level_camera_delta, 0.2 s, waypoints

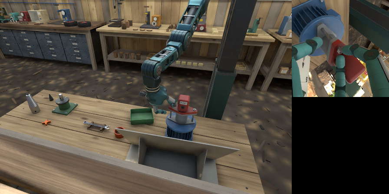R 116 482 641, 61 72 33, 63 -70 34, 33, tips 0 -47 153, 11 6 152, -13 7 152. Base. Camera 692, -1 56 83, 100 1 0

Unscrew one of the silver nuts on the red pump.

R500496501500500500495t500500500i494497496m501499500 B500500500
